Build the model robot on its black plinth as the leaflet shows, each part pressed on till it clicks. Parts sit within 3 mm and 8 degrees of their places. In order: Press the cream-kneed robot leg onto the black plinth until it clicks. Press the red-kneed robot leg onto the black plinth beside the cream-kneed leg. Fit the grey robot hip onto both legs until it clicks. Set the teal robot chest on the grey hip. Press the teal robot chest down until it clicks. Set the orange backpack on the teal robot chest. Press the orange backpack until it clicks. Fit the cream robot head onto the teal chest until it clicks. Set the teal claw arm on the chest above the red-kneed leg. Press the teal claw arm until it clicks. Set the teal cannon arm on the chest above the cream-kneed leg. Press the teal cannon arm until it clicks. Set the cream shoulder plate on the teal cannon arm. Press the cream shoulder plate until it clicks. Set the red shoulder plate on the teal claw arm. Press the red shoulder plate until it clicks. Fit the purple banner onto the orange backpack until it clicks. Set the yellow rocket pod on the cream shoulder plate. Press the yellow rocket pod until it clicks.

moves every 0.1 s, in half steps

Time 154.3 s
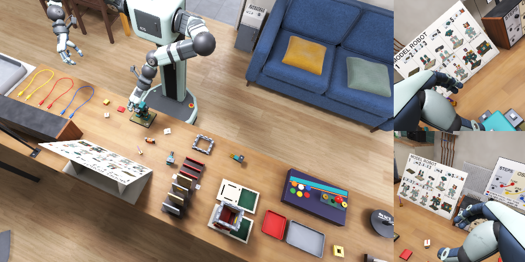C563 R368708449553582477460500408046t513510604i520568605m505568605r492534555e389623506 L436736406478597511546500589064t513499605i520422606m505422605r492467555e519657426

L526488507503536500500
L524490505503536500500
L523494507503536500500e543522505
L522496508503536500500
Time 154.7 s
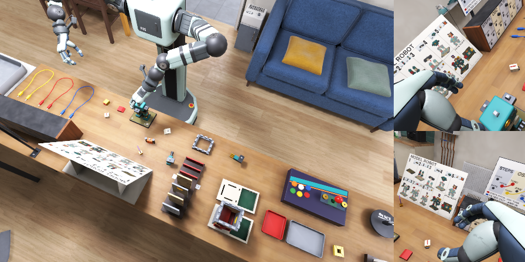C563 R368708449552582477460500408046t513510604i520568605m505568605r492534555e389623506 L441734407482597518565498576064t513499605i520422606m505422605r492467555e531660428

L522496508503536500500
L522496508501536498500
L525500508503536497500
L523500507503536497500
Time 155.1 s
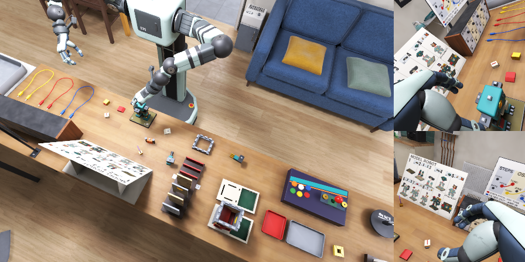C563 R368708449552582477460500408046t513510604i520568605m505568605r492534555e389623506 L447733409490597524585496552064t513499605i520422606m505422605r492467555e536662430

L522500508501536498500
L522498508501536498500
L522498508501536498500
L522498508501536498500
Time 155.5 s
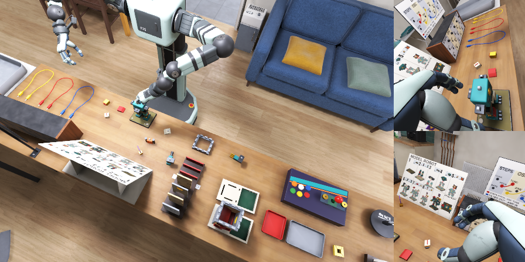C563 R368708449552582477460500408046t513510604i520568605m505568605r492534555e389623506 L452733410498596527596495527064t513499605i520422606m505422605r492467555e537662430

L522498508503534497500
L522498508503534497500
L522500508501536498500
L522500508500536497500
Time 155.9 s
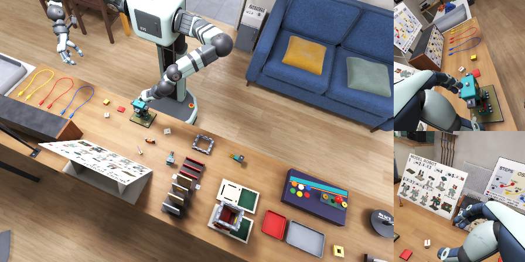C563 R368708449552582477460500408046t513510604i520568605m505568605r492534555e389623506 L457733412506596527600493500064t513499605i520422606m505422605r492467555e535661430

L522500508501536496500e480494493
L521498510500536497500e477492493
L522498511500536497500
L523498510500534497500
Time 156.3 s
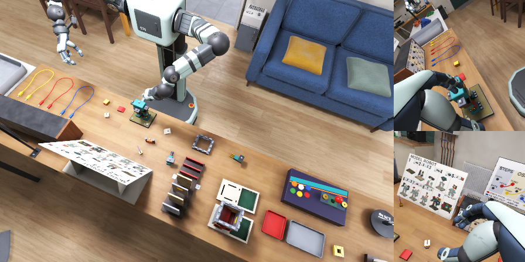C563 R368708449552582477460500408046t513510604i520568605m505568605r492534555e389623506 L462733413516596524596491473064t513499605i520422606m505422605r492467555e531658429

L523500510500534497500
L522500508500536497500
L521498510500536497500
L521498510500534497500
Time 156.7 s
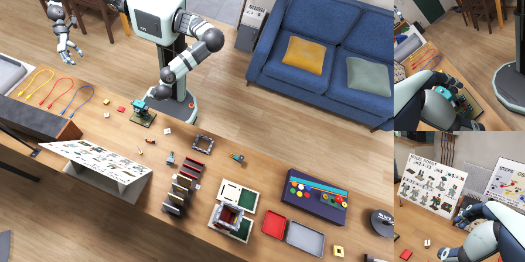C563 R368708449552582477460500408046t513510604i520568605m505568605r492534555e389623506 L467733415523595519585489449064t513499605i520422606m505422605r492467555e525654429

L519498509500528497500
L515498507500520497500
hold
L503500503500504500500
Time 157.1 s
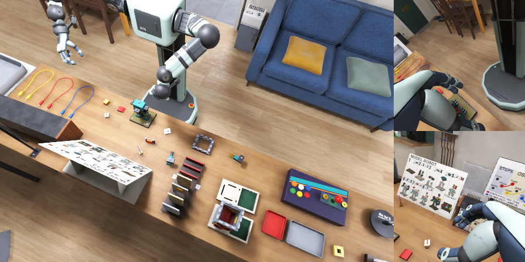C563 R368708449552582477460500408046t513510604i520568605m505568605r492534555e389623506 L470733416527595515576488436064t513499605i520422606m505422605r492467555e521651430

hold
hold
hold
hold
B502502495
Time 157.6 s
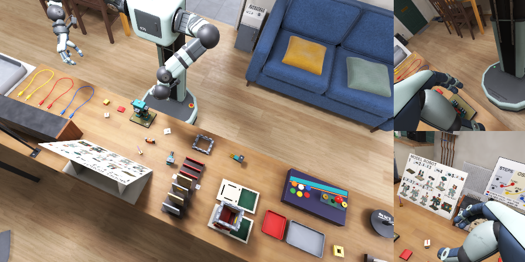C563 R368708449552582477460500408046t513510604i520568605m505568605r492534555e389623506 L470733415527595515576488436064t513499605i520422606m505422605r492467555e521651430

B506508482
B513516465
B519522450
B522525441
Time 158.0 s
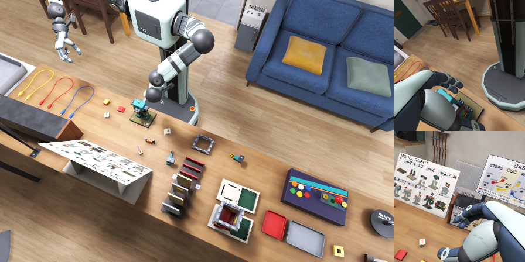C563 R365708452551582473453500412046t513510604i520568605m505568605r492534555e390623506 L464733411528595512571488430064t513499605i520422606m505422605r492467555e514651417

B522526440
B520523447
B515517460
B508509478
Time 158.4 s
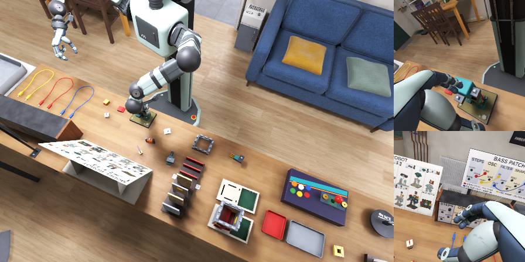C563 R358708455545582465438500422046t513510604i520568605m505568605r492534555e393623506 L449734397530595508557489418064t513499605i520422606m505422605r492467555e501651399

hold
hold
hold
hold
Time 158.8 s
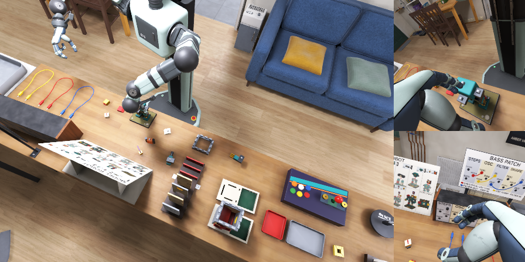C563 R358708457545582464437500422046t513510604i520568605m505568605r492534555e393623506 L447733398530595507556488418064t513499605i520422606m505422605r492467555e500651398

hold
L501500493500508500500t500501500m500502500
L500498487498516499500t500498500i500504500m500505500
L499498483498526499500t500494500i500507500m500508500
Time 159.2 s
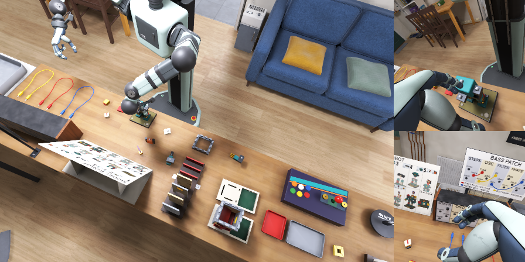C563 R357708456545582464437500422046t513510604i520568605m505568605r492534555e393623506 L447733396531595505551488415063t513499605i520423606m505424605r492467555e497650399

L500498479498532499500t500491500i500510500m500505500
L498498475498536499500t500491500i500503500m500505500
L498498472497536497500t500499500i500504500m500505500
L499500473497536497500t500499500
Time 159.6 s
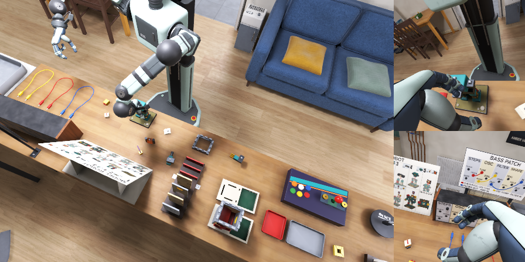C563 R357708457545582464437500422046t513510604i520568605m505568605r492534555e393623506 L447733390532595496527486405047t513490605i520431606m505431605r492467555e483647403

L499502473497536500500t500499500
R503498503 L499512473497536500500
L501526474497534497500
L502552476497532497500t500498499i500502499m500502499
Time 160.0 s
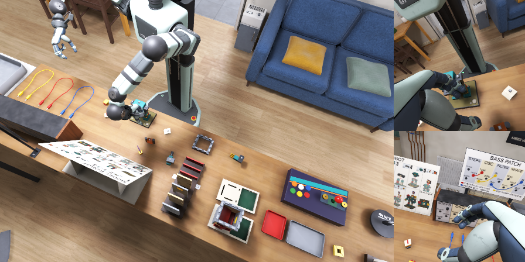C563 R357708457545582464437500422046t513510604i520568605m505568605r492534555e393623506 L446736383531594485501484401044t513490605i520433606m505433605r492467555e470648408

L501574477497530500500t500490498i500506499m500506498r500499499e449544504
L502590483497522500500t500499500i500499500m500499500r500500501
L502596489497516500500i500498500r500500501
L504586493499510502500
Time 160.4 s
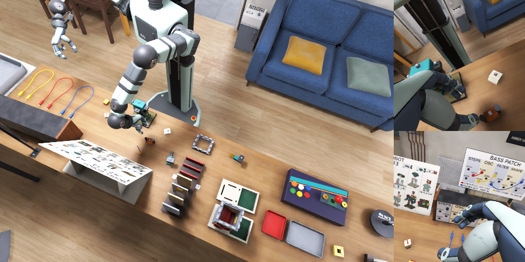C563 R357708457545582464437500422046t513510604i520568605m505568605r492534555e393623506 L446753379528594479484483403037t513485604i520435605m505435605r492466555e461660407

L503568497499506502500i500499500
L501548498499504502500
L501532498500504500500
L503516500
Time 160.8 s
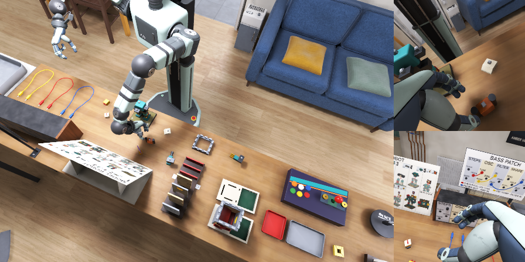C563 R357708457545582464437500422046t513510604i520568605m505568605r492534555e393623506 L446767378527594478479483404042t513488605i520433605m505433605r492466556e458669405

hold
hold
hold
L507510501
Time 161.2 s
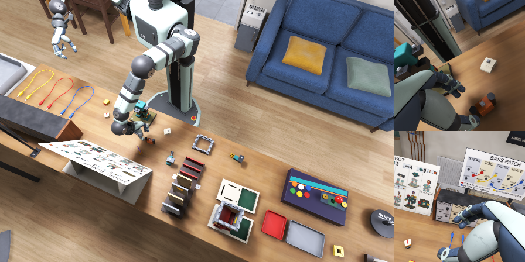C563 R357708457545582464437500422046t513510604i520568605m505568605r492534555e393623506 L446768378527594478479483404042t513488605i520433605m505433605r492466556e458670405

L513524500499500502500
L518534500
L521536500
L518532497
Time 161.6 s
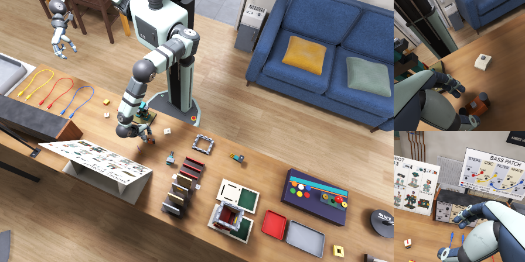C563 R357708457545582464437500422046t513510604i520568605m505568605r492534555e393623506 L449775378526594477479483404042t513488605i520433605m505433605r492466556e459674403

L512526495
L508518497
L506512500
L504506501
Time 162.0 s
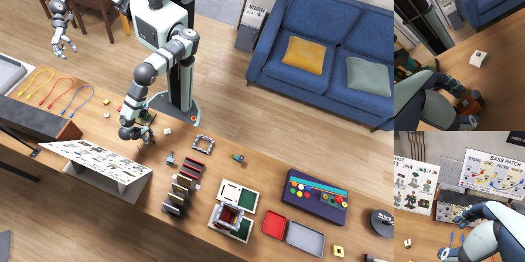C563 R357708457545582464437500422046t513510604i520568605m505568605r492534555e393623506 L451780377526594477479483404042t513488605i520433605m505433605r492466556e459677402

hold
hold
Lt500497499i500502500m500502500
Lt500494499i500505500m500505500
Lt500495500
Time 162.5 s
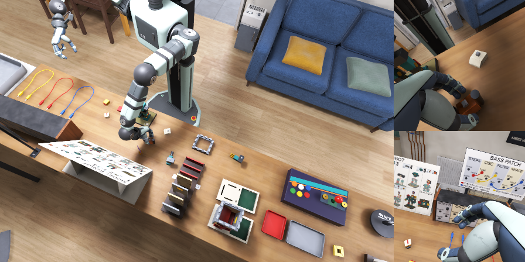C563 R357708457545582464437500422046t513510604i520568605m505568605r492534555e393623506 L451780377526594477479482404037t513485604i520435605m505435605r492466556e459678402

Lt500496500i500505500m500505500
Lt500497500i500505500m500505500
Lt500496500i500505500m500505500
Li500505500m500505500
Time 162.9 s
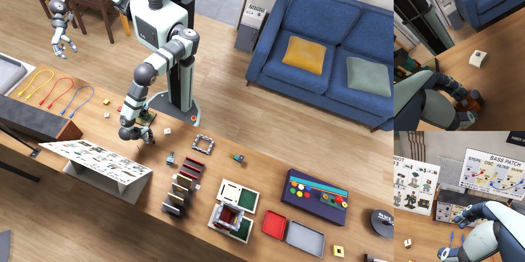C563 R357708457545582464437500422046t513510604i520568605m505568605r492534555e393623506 L451780377526594477479482404025t513480604i520442605m505442605r492466556e459678402

Lt499496500i500505500m500505500
Lt499496500i500505500m500505500
Lt500496500i500505500m500505500
Lt500498500i500505500m500503500
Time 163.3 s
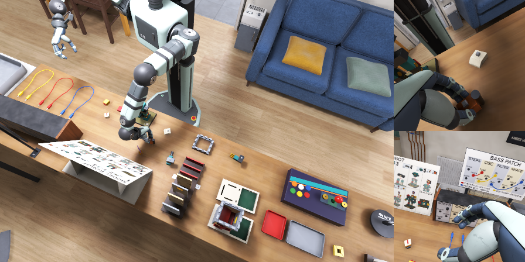C563 R357708457545582464437500422046t513510604i520568605m505568605r492534555e393623506 L451780377526594477479482404017t512477605i520448606m505447606r492466556e459678402

Li500501500m500501500
Lt501489497i499504499m500504498r500500499
Lt502479493i498508497m500509496r500500497
L502496501t503474490i498511495m499512494
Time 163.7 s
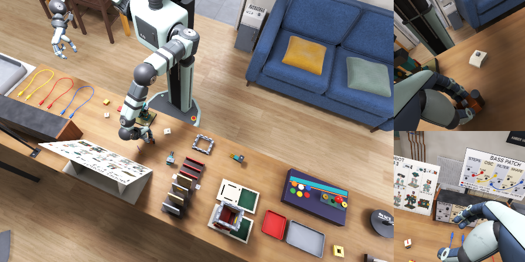C563 R357708457545582464437500422046t513510604i520568605m505568605r492534555e393623506 L451780377526594477479483404014t513475604i519448606m506448605r492466554e459678402

L502476501i498512495
L499456502500498500500i498513495m499513494r500500498
L489446504500486500500r500500498
L478448504500474500500r500500498
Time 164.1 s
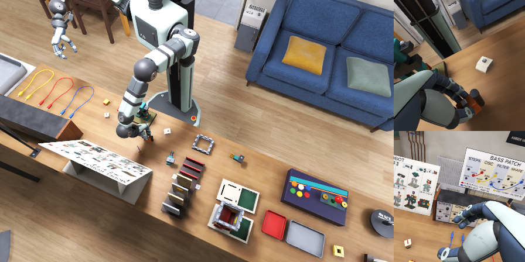C563 R357708457545582464437500422046t513510604i520568605m505568605r492534555e393623506 L449770377528594479486482403014t513474604i519448605m504448605r492466551e460672403

L470462504500466500500
L468476504500464500500t502476490r500500498
L468484504500464500500
L468484504500464500500
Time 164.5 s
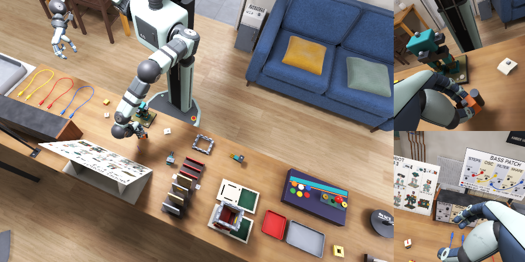C563 R357708456545582464437500422046t513510604i520568605m505568605r492534555e393623506 L442765378533594487512482402014t513474604i519448605m504448605r492466549e464671400

L468482504500464500500t501476491i499514495r500499498
L469482505499462502500
L469484505499462502500
L468482504500464500500
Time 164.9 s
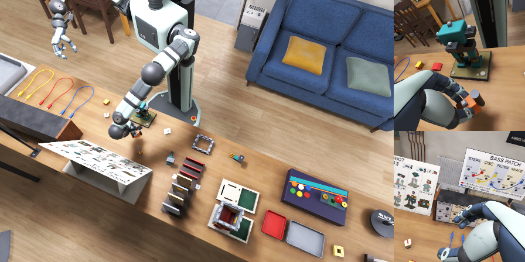C563 R357708457545582464437500422046t513510604i520568605m505568605r492534555e393623506 L435762379535594496539482410014t512475604i519449605m504448605r492465548e468672398

L468482504500464500500i498513495r500499499
L468482504500464500500
L469484505500464500500
L469484505499464502500
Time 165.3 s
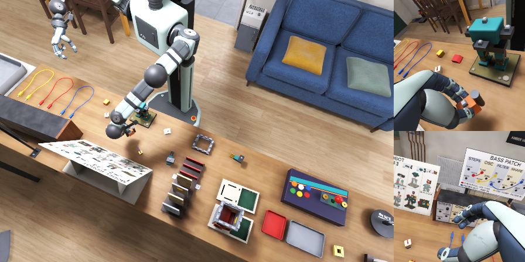C563 R357708457545582464437500422046t513510604i520568605m505568605r492534555e393623506 L427758379535594506562482424014t512475604i519449605m504448605r492464547e471673396

L469482505499464502500
L469482505500464500500
L469482505500464500500
L469482505500464500500
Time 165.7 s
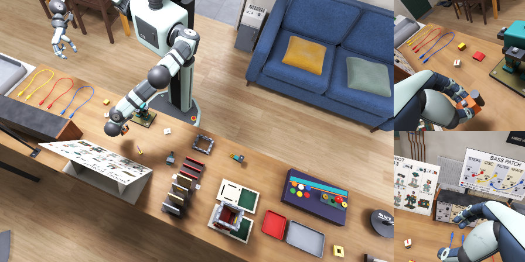C563 R357708457545582464437500422046t513510604i520568605m505568605r492534555e393623506 L421755380532594514579482441014t512475604i519449605m504448605r492464547e474672395

L468482507499464502500
L469482505499464502500
L469482505500464500500
L469482505500464500500
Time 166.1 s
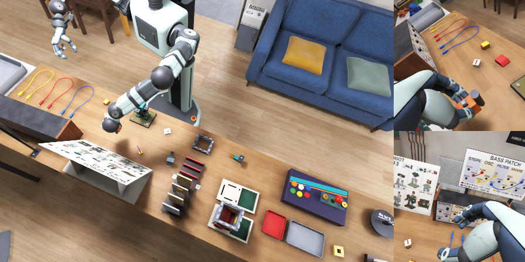C563 R357708457545582464437500422046t513510604i520568605m505568605r492534555e393623506 L412751381526594523593482468014t512475604i519449605m504448605r492464547e477672394

L469484505499464502500
L469482505499464502500
L469482505500464500500
L472482505502466501500
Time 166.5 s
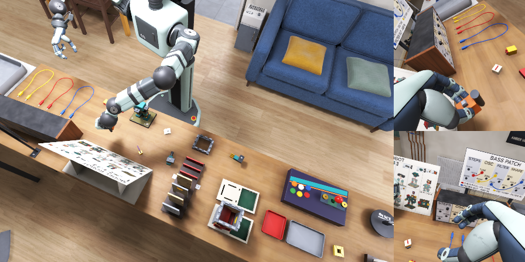C563 R357708457545582464437500422046t513510604i520568605m505568605r492534555e393623506 L405747382519594529598482494014t512475604i519449605m504448605r492464547e479671393

L476486506500472500500e503508497
L483490504500478500500
hold
L500498503
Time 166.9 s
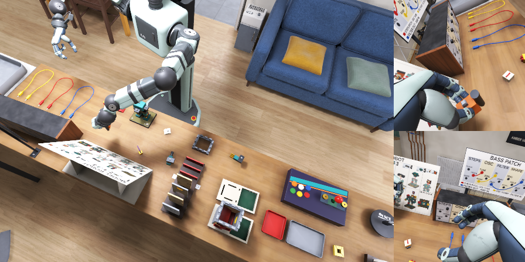C563 R357708457545582464437500422046t513510604i520568605m505568605r492534555e393623506 L402746382515594532598482507014t512475604i519449605m504448605r492464547e480672393

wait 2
L502498501
hold
B498499505
B492499518
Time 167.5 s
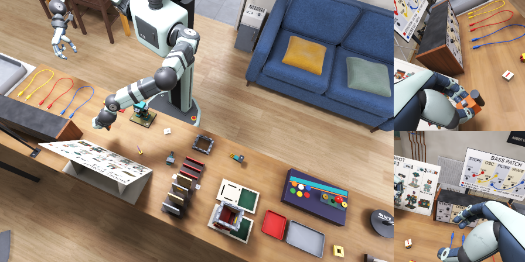C563 R358708456545582465438500422046t513510604i520568605m505568605r492534555e393623506 L403746382514594532598482508014t512475604i519449605m505448605r492464547e481672393

B485498536
B479497550
L509494505499498502500 B475496559
B475497559
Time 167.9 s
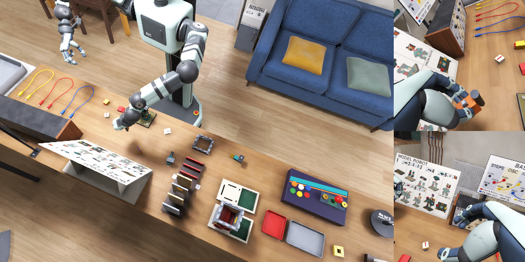C563 R373708447550582472451500413046t513510604i520568605m505568605r492534555e399623503 L429745382509594534596482524014t512475604i519449605m504448605r492464547e502671403

B478497552
B484498538
B492499521
hold
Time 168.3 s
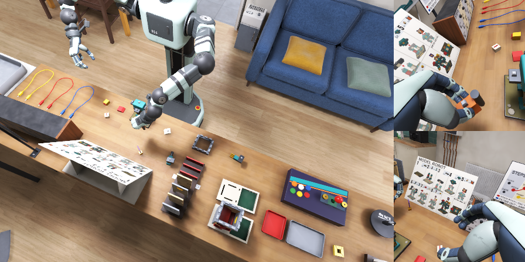C563 R383708443552582477460500408046t513510604i520568605m505568605r492534555e403623500 L445745383505594534593483533014t512475604i519449605m504448605r492464547e517672414

hold
hold
hold
hold
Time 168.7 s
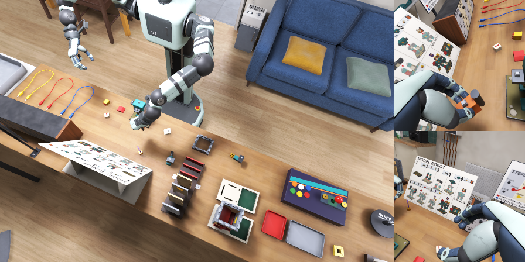C563 R382708443552582477460500409046t513510604i520568605m505568605r492534555e403623500 L444746383506594534593482533014t512475604i519449605m504448605r492464547e517672413

hold
hold
hold
hold
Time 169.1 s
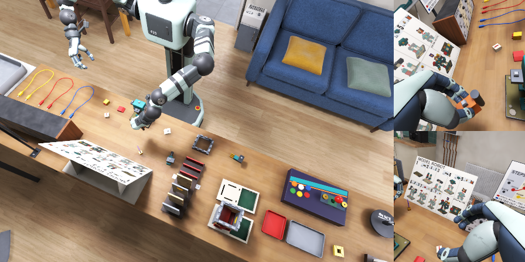C563 R382708443552582477459500409046t513510604i520568605m505568605r492534555e403623500 L444746383506594534593482533014t512475604i519449605m505448605r492464547e517672413

L500498503
L499494510500492500500
L496490517500484500500
L492486522500476500500
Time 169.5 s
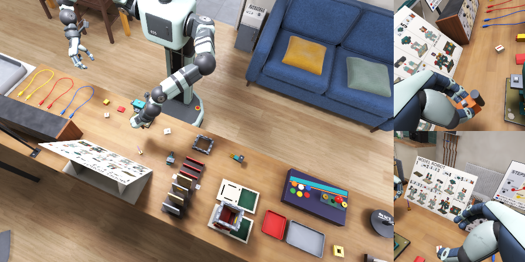C563 R382708443552582477460500409046t513510604i520568605m505568605r492534555e403623500 L443744385503594535590482540014t512475604i519449605m504448605r492464547e519671414

L489482528499468502500
L488482532499466502500
L487482534500466500500
L485482532500466500500
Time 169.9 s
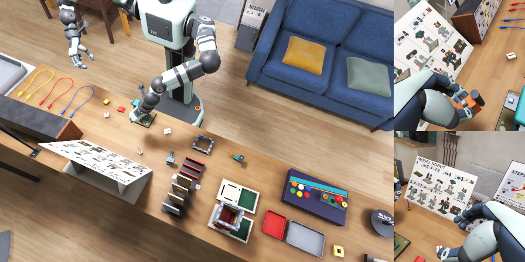C563 R382708443552582477460500409046t513510604i520568605m505568605r492534555e403623500 L440741391495594534578483560014t512475604i519449605m504448605r492464547e524669414

L485482532500466500500
L488484532500466500500
L487482531500466500500
L487482531500464500500
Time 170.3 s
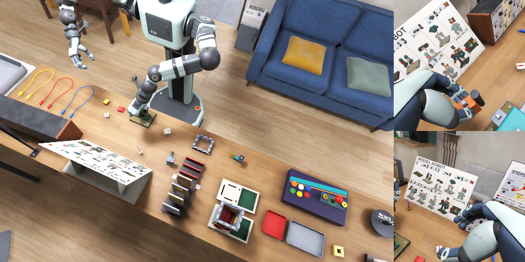C563 R382708443552582477460500409046t513510604i520568605m505568605r492534555e403623500 L436737398485594531558483580014t512475604i519449605m504448605r492464547e523665415

L488486532500466500500e477492502
L491496532500472500500
L495512527500480500500
L501522520500490500500
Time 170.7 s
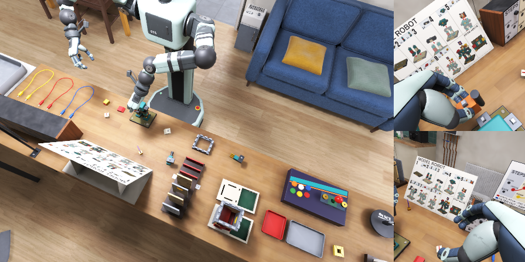C563 R382708443552582477460500409046t513510604i520568605m505568605r492534555e403623500 L434738404479594528542483589014t512475604i519449605m504448605r492464547e519664415

L504526514
L505516507
L505504504500500500500
hold
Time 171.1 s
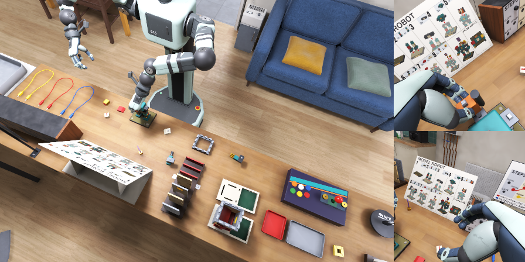C563 R382708443552582477460500409046t513510604i520568605m505568605r492534555e403623500 L435741405479594528541482589014t512475604i519449605m504448605r492464547e518666415

hold
L501506508493500505500
L501512514488500508500
L505512515492500506500
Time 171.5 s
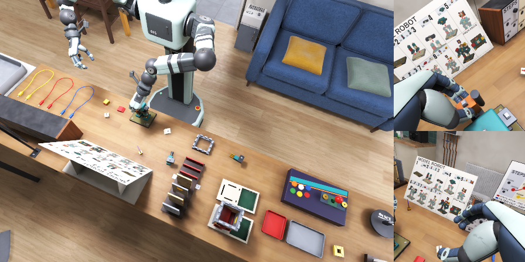C563 R382708443552582477460500409046t513510604i520568605m505568605r492534555e403623500 L435743406476594523542489590014t512475604i519449605m504448605r492464547e519667415

L506510511
L503506505499500502500
hold
hold
hold
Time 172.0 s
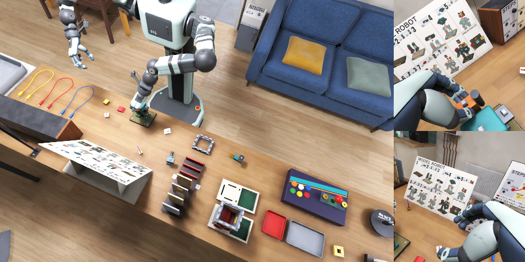C563 R382708443552582477460500409046t513510604i520568605m505568605r492534555e403623500 L435744407475594522542490590014t512475604i519449605m504448605r492464547e519668414

L503498503
L503500503500502500500
L503504503
L503508503t501476490m500512495
L502508501
